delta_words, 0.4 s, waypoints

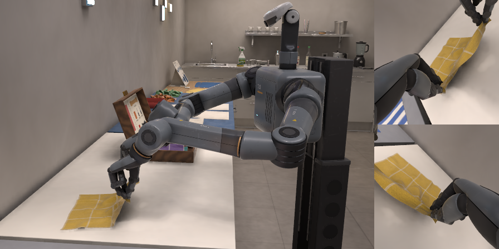R -180 464 1406, -2 100 -2, -99 -2 -12, 0, tips 15 39 124, 24 50 125, 6 50 125, -14 43 56. L -173 467 1191, 0 100 1, 91 1 -41, 0, tips 16 -40 124, 24 -51 125, 6 -44 121, -14 -43 56. Base. Camera 1415, 0 21 98, 100 -1 0

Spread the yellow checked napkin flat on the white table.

R right 42 down 21 away 2 cw 1t505527488i499485494m500488493r500499502 L right 36 down 21 tipaway 0t505472488i499517493m500505497r500500500 B500500500
